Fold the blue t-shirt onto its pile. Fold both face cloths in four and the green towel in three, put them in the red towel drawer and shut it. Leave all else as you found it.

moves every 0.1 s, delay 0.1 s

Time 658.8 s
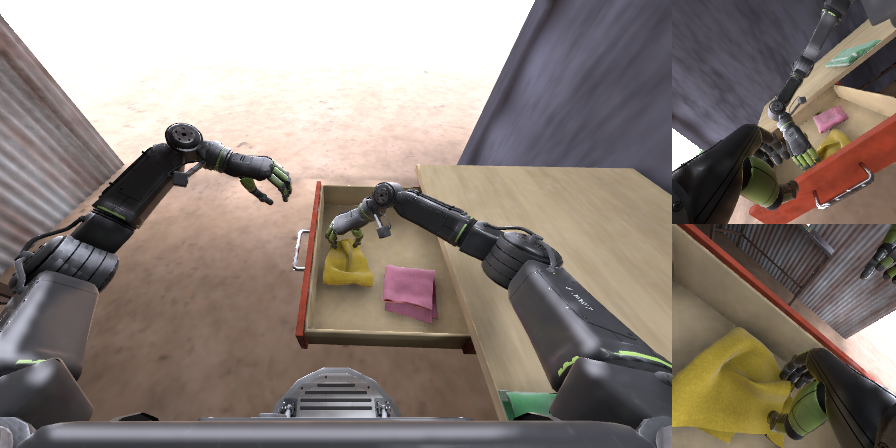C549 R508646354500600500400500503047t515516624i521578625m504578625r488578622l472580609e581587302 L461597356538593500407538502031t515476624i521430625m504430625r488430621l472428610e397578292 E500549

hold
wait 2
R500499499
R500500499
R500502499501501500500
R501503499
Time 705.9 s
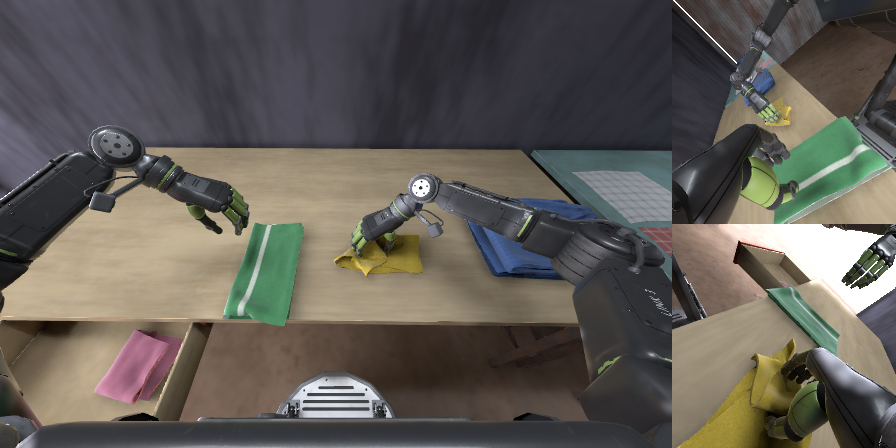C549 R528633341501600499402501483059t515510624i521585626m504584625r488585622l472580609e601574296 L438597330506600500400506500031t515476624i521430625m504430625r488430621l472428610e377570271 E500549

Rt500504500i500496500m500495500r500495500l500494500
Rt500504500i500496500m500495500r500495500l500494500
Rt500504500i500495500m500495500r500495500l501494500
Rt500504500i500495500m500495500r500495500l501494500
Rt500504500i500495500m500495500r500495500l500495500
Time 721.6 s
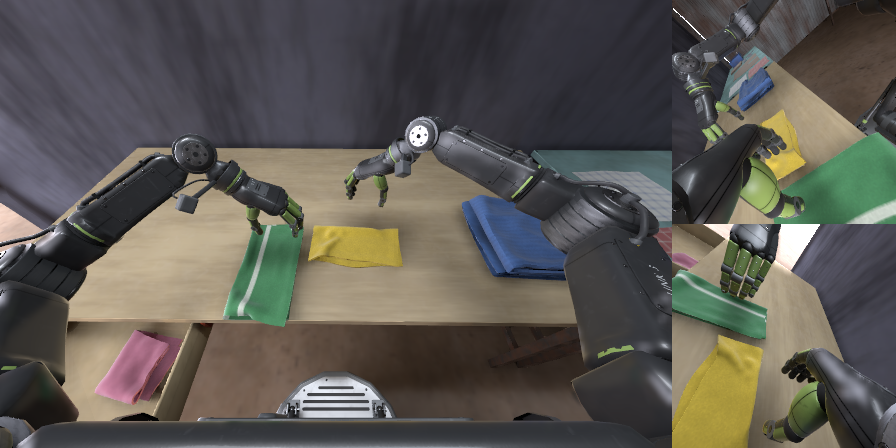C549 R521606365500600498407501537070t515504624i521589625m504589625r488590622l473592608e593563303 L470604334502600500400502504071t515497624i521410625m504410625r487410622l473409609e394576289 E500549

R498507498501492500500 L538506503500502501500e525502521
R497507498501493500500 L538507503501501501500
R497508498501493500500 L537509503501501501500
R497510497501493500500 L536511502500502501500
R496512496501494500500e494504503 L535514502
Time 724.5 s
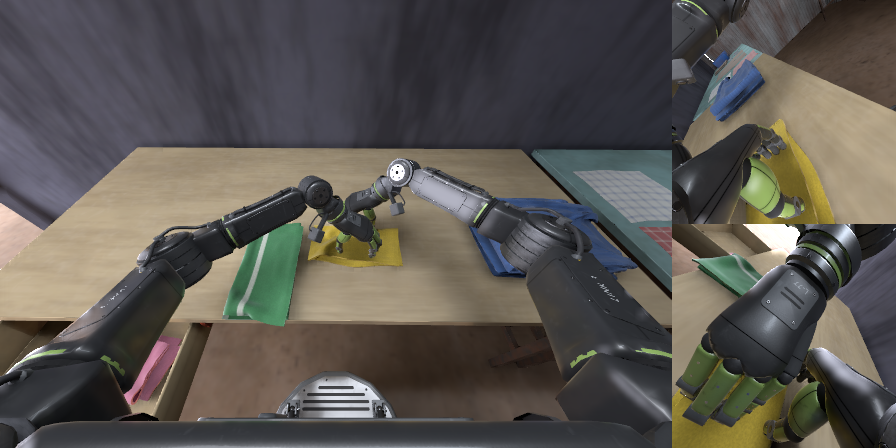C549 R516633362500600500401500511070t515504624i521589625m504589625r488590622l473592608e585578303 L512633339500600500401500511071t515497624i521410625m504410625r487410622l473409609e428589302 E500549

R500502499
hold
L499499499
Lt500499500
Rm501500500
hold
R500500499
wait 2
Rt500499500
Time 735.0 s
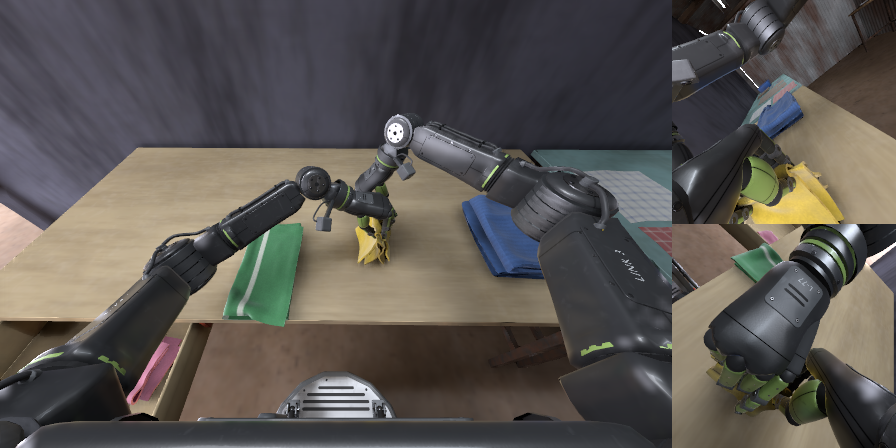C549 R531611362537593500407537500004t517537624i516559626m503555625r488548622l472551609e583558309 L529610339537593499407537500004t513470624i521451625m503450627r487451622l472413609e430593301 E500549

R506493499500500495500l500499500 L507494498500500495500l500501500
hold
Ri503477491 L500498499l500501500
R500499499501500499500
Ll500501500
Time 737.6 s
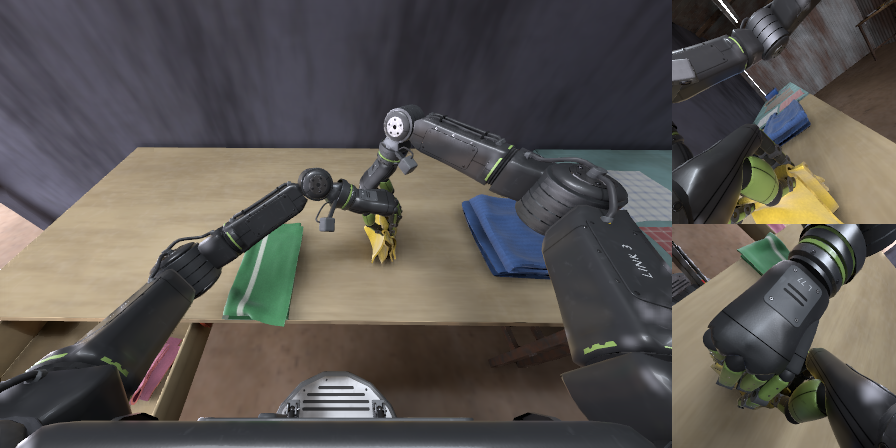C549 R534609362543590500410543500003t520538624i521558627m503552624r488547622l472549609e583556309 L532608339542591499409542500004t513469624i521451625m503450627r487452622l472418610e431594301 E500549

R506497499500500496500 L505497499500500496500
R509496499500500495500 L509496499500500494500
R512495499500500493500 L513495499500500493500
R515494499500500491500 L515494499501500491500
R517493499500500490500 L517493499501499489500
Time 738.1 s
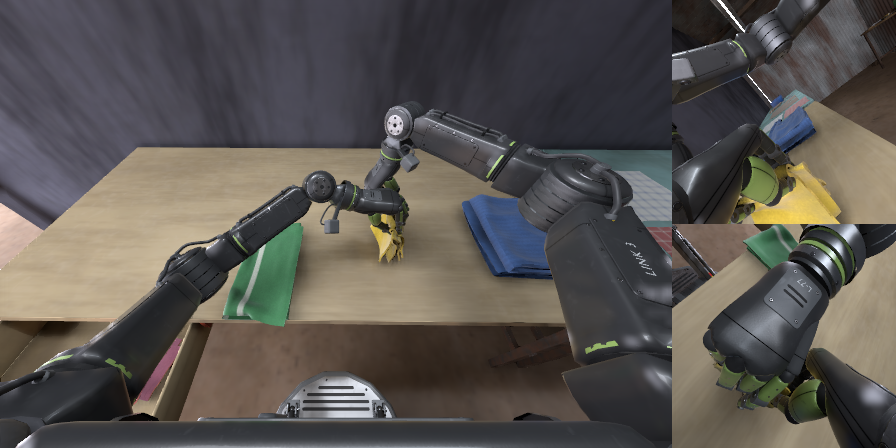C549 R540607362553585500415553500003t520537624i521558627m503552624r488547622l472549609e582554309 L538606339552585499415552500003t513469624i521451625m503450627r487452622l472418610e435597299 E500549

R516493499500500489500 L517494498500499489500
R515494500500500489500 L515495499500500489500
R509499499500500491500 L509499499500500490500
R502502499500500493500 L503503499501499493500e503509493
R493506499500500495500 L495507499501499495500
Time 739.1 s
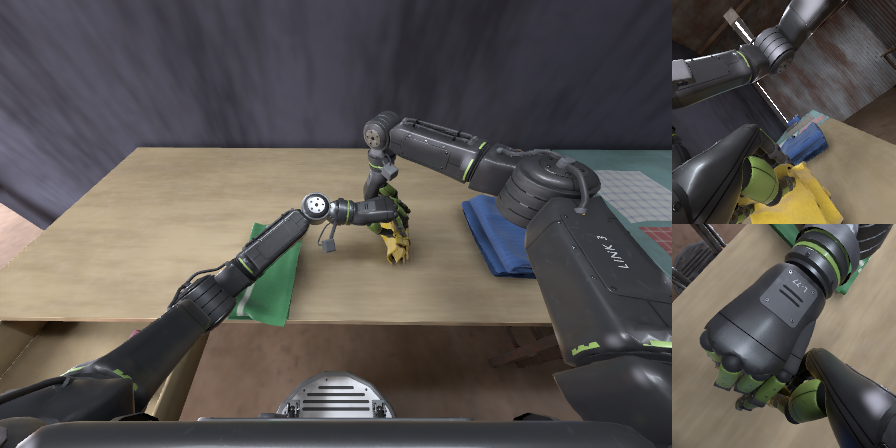C549 R539613362569572500428569500003t520537624i521558627m503551624r488547622l472549609e573555312 L538612339569572500428569500003t513469624i521450625m503450627r487452622l472418610e435608290 E500549

R481510499500500502500 L481510498500500502500
R481509499500500503500 L481509499500500502500
R481509499 L481509499500500502500
R480509499500500502500e485504501 L480510499500500502500
R480509499500500503500e484504502 L480509499500500503500
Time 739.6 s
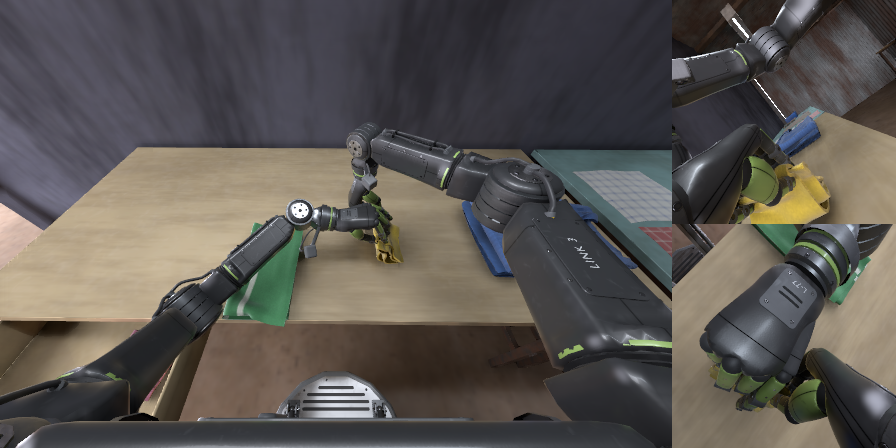C549 R528619362566575499425566500003t520537624i521558627m503551624r488547622l472549609e565559313 L527618339566575500425566500003t513469624i521450625m503450627r487452622l472418610e428610287 E500549

R481508499500500503500e487505500 L481508499500500503500
R481508499501499504500 L481508499500500504500
R481508499501499505500 L481508499500500505500
R481507499500500505500 L481507499500501506500
R481507498500500505500t500534484 L480507499500501506500
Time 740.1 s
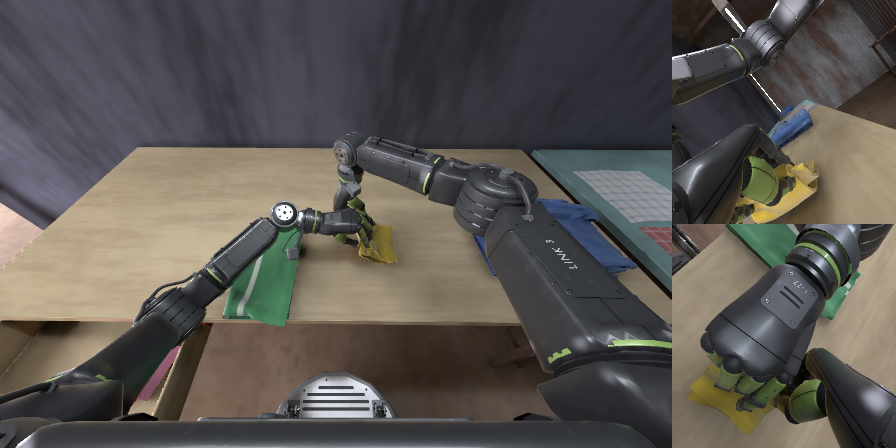C549 R517624362560580500420560500002t520537624i521558627m503551624r488547622l472549609e559562313 L516623339560580500420560500003t513469624i521451625m503450627r487452622l472418610e421609285 E500549

R480506499500500506500 L480507499500500505500e486493500
R481507499500500506500 L480507499500500506500
R481507499500500506500t500534483i498474489m501492496 L481507499500500506500
R481506499501500506500 L481507499500500506500
R480505498501500506500m502491496 L480506499500500505500
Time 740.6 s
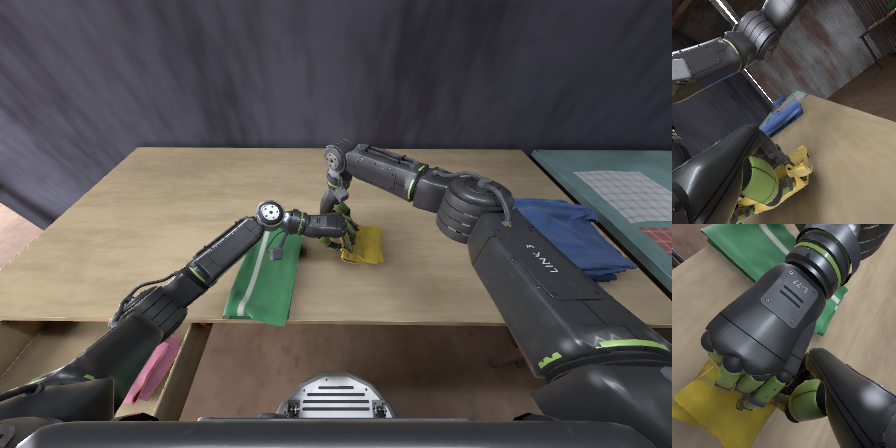C549 R506629362551586500414551500002t519538624i520559627m503552625r488547622l472549609e554566313 L505628339551586500414551500003t513469624i521451625m503450627r487452622l472418610e414606284 E500549

R481505498500500505500 L480504499500500505500
R480504499500500504500 L480504499500500504500
R480503499500500504500 L480503500500500504500
R482502499501500503500 L482502499500500504500
R486501499501500503500 L485501499500500503500
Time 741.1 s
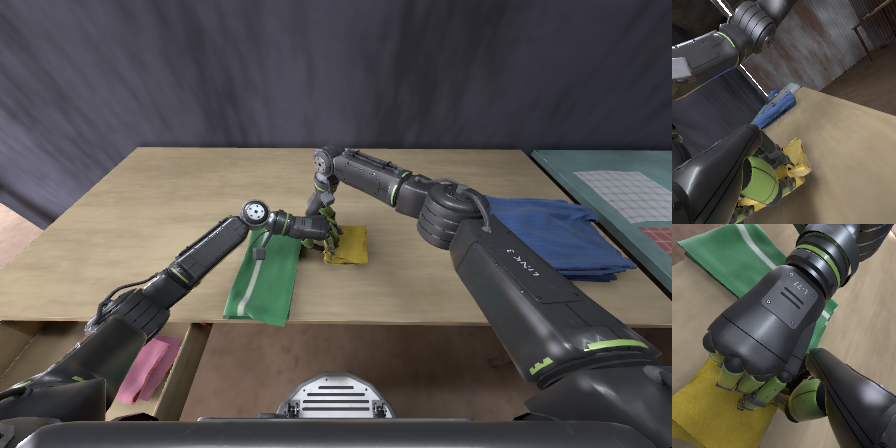C549 R494632362544590500410544500002t519538624i520559627m505552625r488547622l472549609e546568312 L493630339544590500410544500003t513469624i521451625m503450627r487452622l472418610e408604282 E500549

R490501499 L490501499500500502500
R493500499500500502500 L493501500
R497500499 L496500499500500501500
hold
L501499499
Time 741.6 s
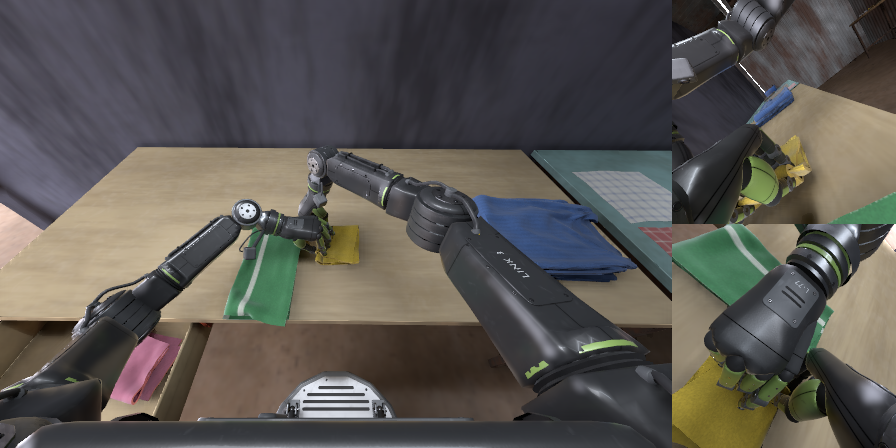C549 R491632362542591500409542500002t520538624i520559627m505552625r488547622l472549609e543569311 L490631339543590500410543500003t513469624i521451625m503450627r487452622l472418610e406603281 E500549

hold
hold
hold
L502499499
R502498499
L502499499
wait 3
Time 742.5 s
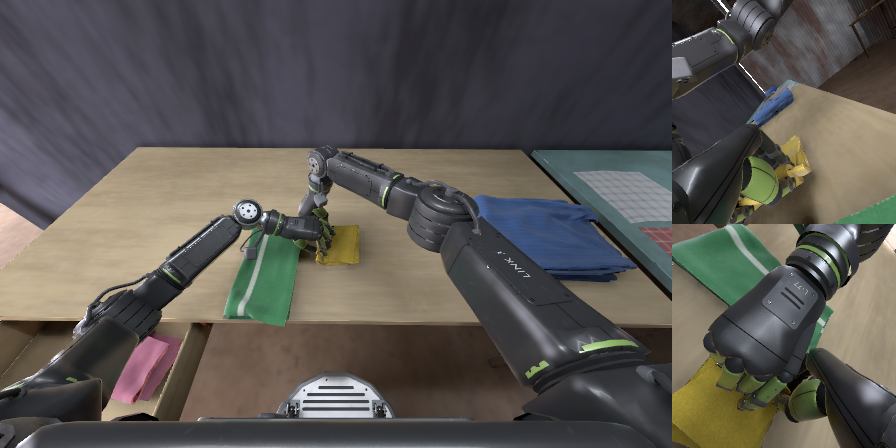C549 R491632362542591500409542500002t520538624i520559627m505552625r488547622l472549609e543569311 L490631339543590500410543500003t513469624i521451625m503451627r487452622l472418610e406603281 E500549

Rt500529486i499476491m500493496r500502500l500502500 Lt505468487i498517492m502510494r500499500l500502500
Rt498514494i500489496m500502499r499507500l499507501 Lt503481494i500503497m501498498r500492500l500506500
Rt495495499i500505499m500511500r499518500l499517501 Lt502498499i500488501m501486499r500485500l500510500
Rt495488500i498508498m500514500r500521502l500518500 Lt501505500i499484500m501485499r500483500l500509500
Rt495486500i499509497m500513500r501513500 Lt501508501i499483500m502487499
Rt497488500i499506498m500508500l501506499 Lt501508501i499489499m501492499r500493500
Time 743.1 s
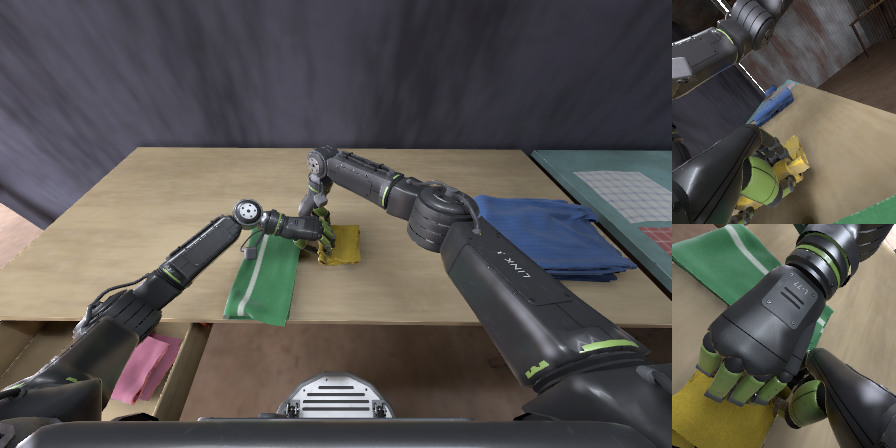C549 R491632362542591500409542500023t516528624i521566625m504567625r487568623l472568610e543569311 L490631339543590500410543500023t515472624i521434626m504435626r487434622l472429610e406603281 E500549

Rt499496500i500502500m500502500 Lt500503500i500497499m500497499
R501499498t500501500m500499500 Li500502500
Rt501506500i500501500m500499500r500497500l500498500 Lt500499500m500501500
Rt501511498i500498499m500499499
Rt501514497i500495499m500497499l500497500
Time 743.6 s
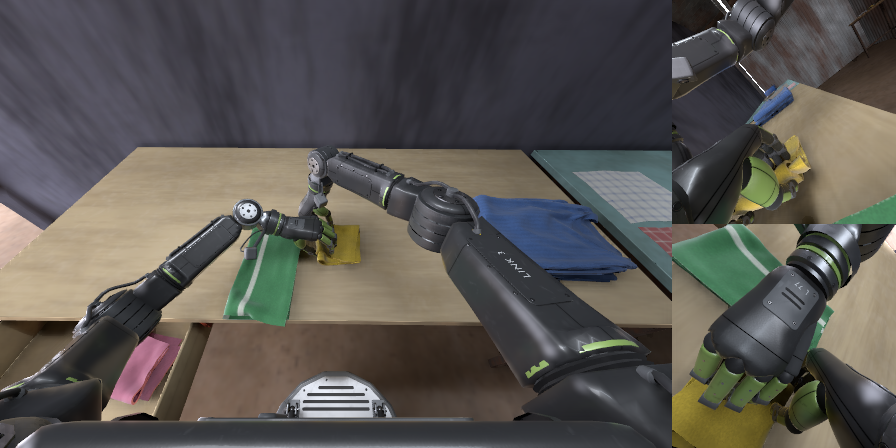C549 R491632362542591500409542500024t515529624i521569625m504568625r488566622l472568609e543569311 L490631339543590500410543500028t515475624i521432626m504432625r487431622l472429610e406603281 E500549

Rt501510498i500496500
Rt500504499i500498500r500499500
Rt500499501r500498500l500498500
R500496499t500498501m500500501 L500496499
R498492499t500497501i500501500r500498500l500498500 L498492499
R495487499t500497501 L496487500
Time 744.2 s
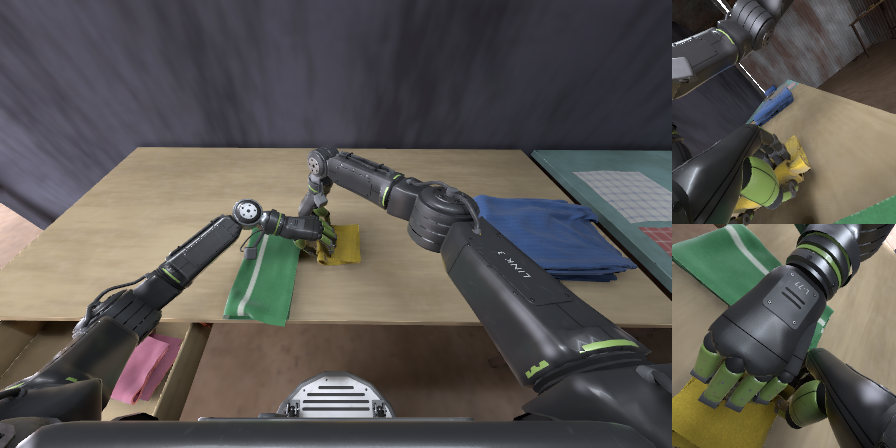C549 R491631362542591500409542500016t516535623i521565625m504566625r488563622l472565609e543568311 L490630339543590500410543500027t515475624i521432626m504432625r487431622l472429610e405603281 E500549

R493483498 L494483500
R492478498500500501500t499498501e494486501 L492479499500500502500
R492475498500500503500i500501500r500499500 L491475499500500503500
R495474499500500504500t500499500l500499500 L489473499500500504500
R498477498500500505500t500494500m500502500r500506500l500506500 L486475498500500505500e488481505
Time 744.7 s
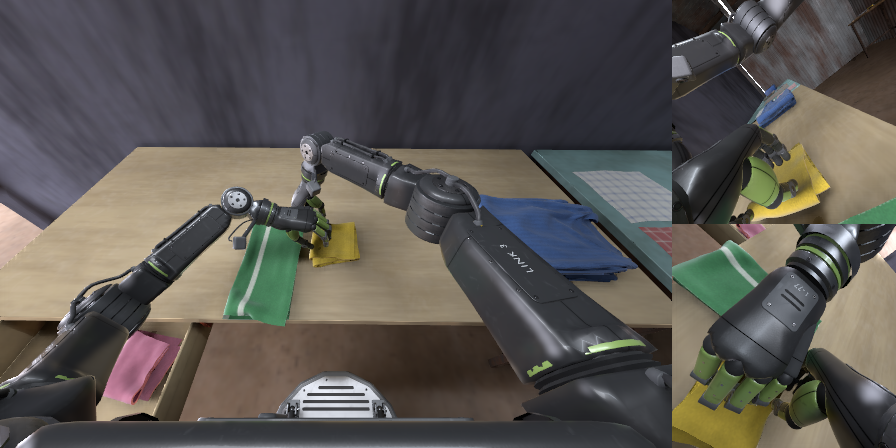C549 R486621362540592500408540500020t515532624i521567625m504566625r488562622l472564609e542562312 L485619339540592500408540500027t515475624i521432626m504432625r487431622l472429610e401597283 E500549

R502483497500500506500 L485479497500500506500
R503491498 L491488497
R502497499
L501499499
R501499499t500496500i500504500m500504500r500504500l501504500
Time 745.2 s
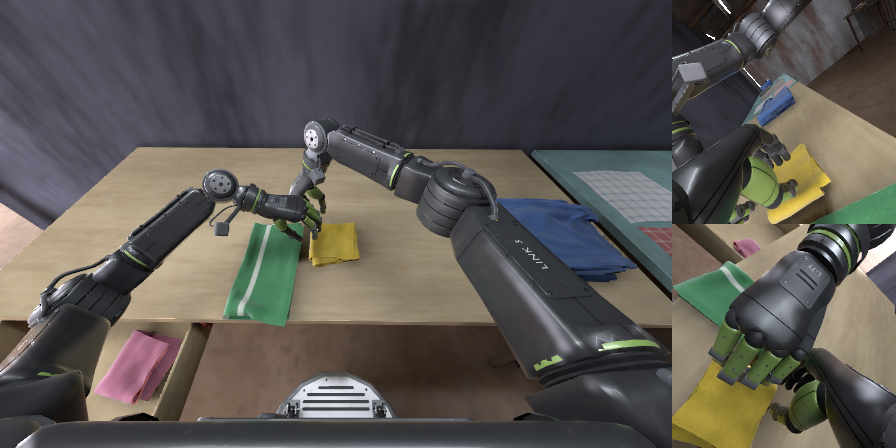C549 R486615362534594500406534500027t515526624i521567625m504568625r488568622l472570609e545561313 L480613338534594500406534500027t515475624i521432626m504432625r487431622l472429610e397592283 E500549

R502499498500500501500t500484500i500516500m500515500r500515500l500516500 L498497498500500501500
R503498498t500476501i500523501m500519501r500523500l500520499 L495495498500500502500
R504498498500500502500t500481500m500517500l501515499 L491493498500500503500
R504497498500500503500m500511500l501506499 L487492497500499504500
R504497497500500504500l501502500 L482490496500499505500
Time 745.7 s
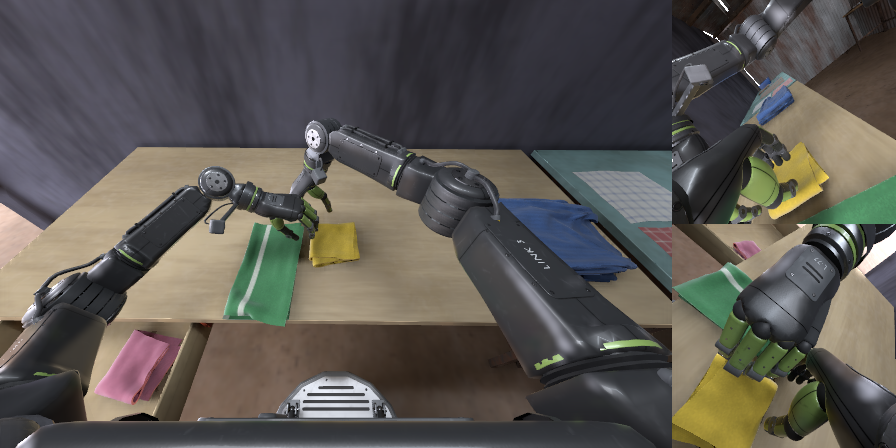C549 R487615361532595500405532500071t515504625i521590626m504588626r488591622l473591608e549561313 L476611337531595500405531499027t515475624i521432626m504432625r487431622l472429610e395590283 E500549

R504497496500500504500l500502499 L479487496500499506500
R506497496500500504500 L479486496500499507500
R506497497500500504500l499502499 L478487496500499507500
R506497497500500505500 L478487496500500507500
R506498496500500505500 L478488495499499507500
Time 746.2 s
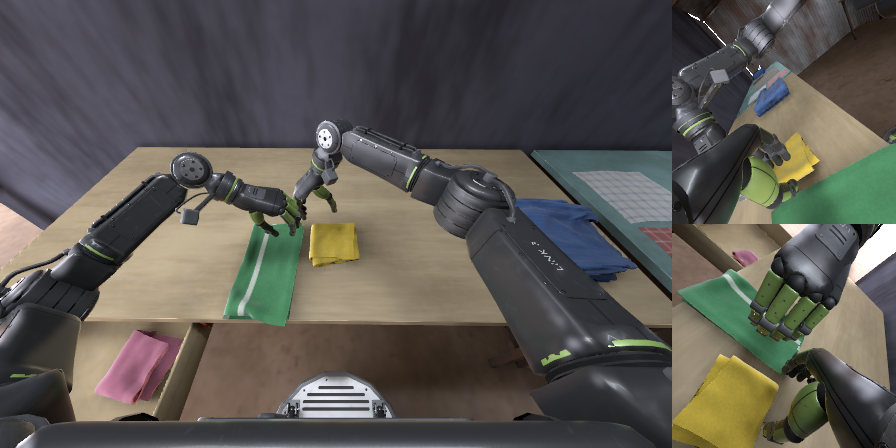C549 R489614360524597500403524500075t515502624i521591626m504592626r488592622l473590609e556563313 L463604335518598501402518498027t515475624i521432626m504432625r487431622l472429610e389583281 E500549

R508500493500500505500 L479489493499497506500
R510501491500500506500 L479490492500494506500
R511502490500500507500 L478491490499492506500
R511503489500500507500 L478491489499491506500
R511505488500500507500 L478492489499491505500
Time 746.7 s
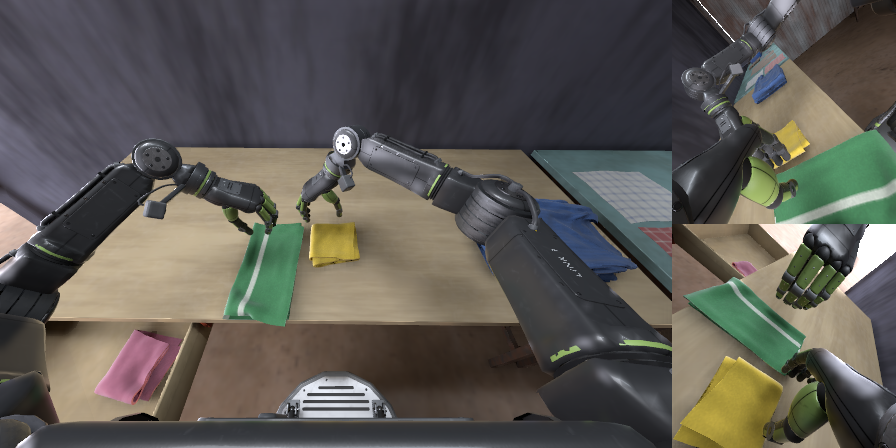C549 R493615357514599500401514500075t515502624i521591626m504592626r488592622l473590609e568568311 L451600332508600500401508487027t515475624i521432626m504432625r487431622l472429610e381577274 E500549

R511506488500500507500 L478493489499491505500
R510509489499500506500 L478492489499491505500
R509513490499500505500 L479491488500490504500
R507515492500500504500 L481493488500489502500
R505516494500500503500 L484494489500489500500
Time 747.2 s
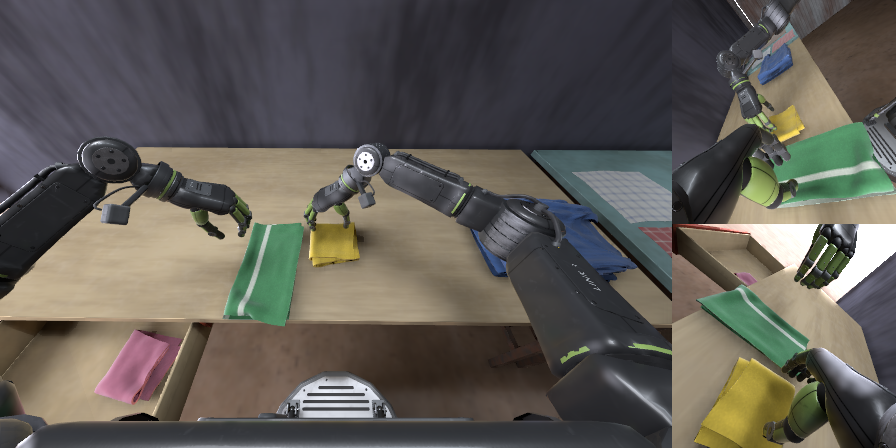C549 R497621351503600500400503500075t515502624i521591626m504592626r488592622l473590609e578575307 L438596326500600500405500469027t515475624i521432626m504432625r487431622l472429610e373570262 E500549

R503513495 L488495491500492500500
R502510497500500501500 L492496494500494500500
R502506498e502500499 L497497497
L500498498
hold
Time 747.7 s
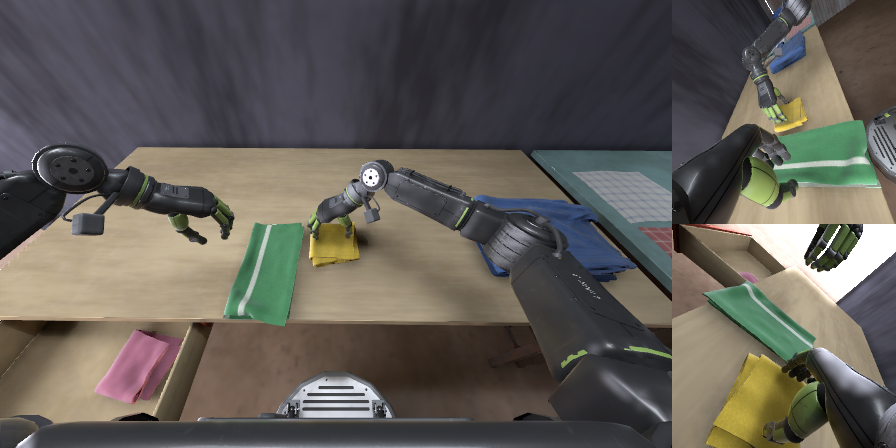C549 R498627350500600500400500500075t515502624i521591626m504592626r488592622l473590609e580578306 L434595323500600500409500458027t515475624i521432626m504432625r487431622l472429610e370566256 E500549

hold
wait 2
R500498499 L500498499
hold
L500499499
hold
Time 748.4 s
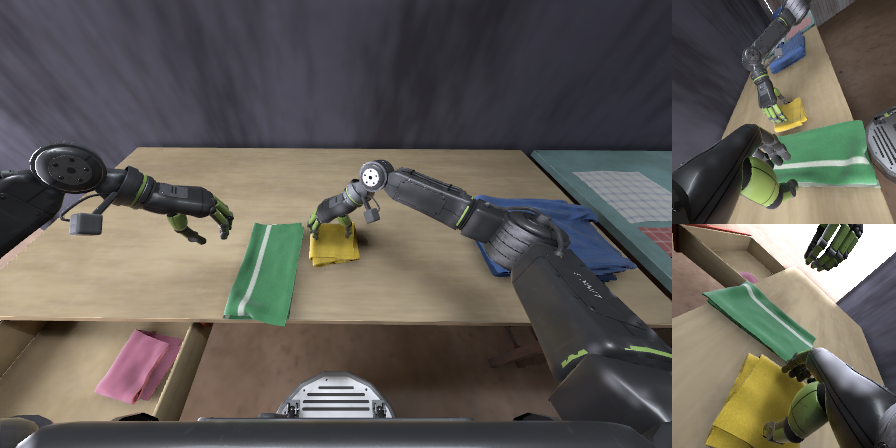C549 R498626350500600500400500500075t515502624i521591626m504592626r488592622l473590609e580578306 L433595323500600500409500458027t515475624i521432626m504432625r487431622l472429610e370566256 E500549

hold
R501506499
R501512499
R500514499
R500512499
R501508499500500501500
